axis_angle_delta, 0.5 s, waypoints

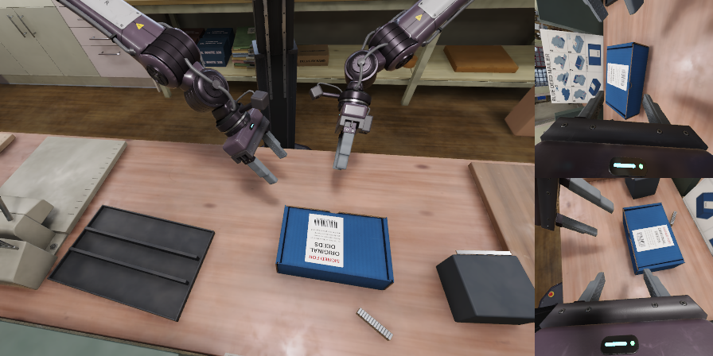R 511 -83 957, 30 55 -78, 91 -41 7, 70. L 523 59 947, 72 -34 -61, -58 19 -79, 70. Base. Camera 869 -117 1390, -60 2 -80, 12 99 -7

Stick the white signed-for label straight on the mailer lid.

done
